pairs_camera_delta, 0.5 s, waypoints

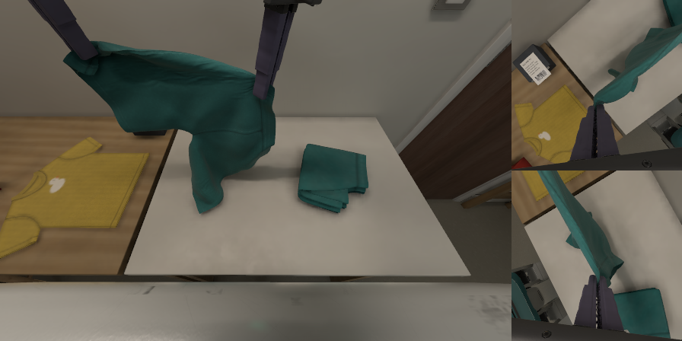R 12 -143 314, -18 61 77, 59 -57 58, 3. L -263 -186 269, 1 52 86, 85 44 -28, 3. Base. Head 0 54. Camera 1291, 0 -58 -81

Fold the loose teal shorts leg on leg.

R: position x=-3 y=-26 z=-25 rotation rx=+7.0 ry=-6.8 rz=-6.8 grip=-3 | L: position x=-6 y=-32 z=-31 rotation rx=+3.2 ry=-0.7 rz=-0.6 grip=-2 | base forward=+0 left=+0 turn_left=+0.0 | head pan=+0.1 tilt=+0.0
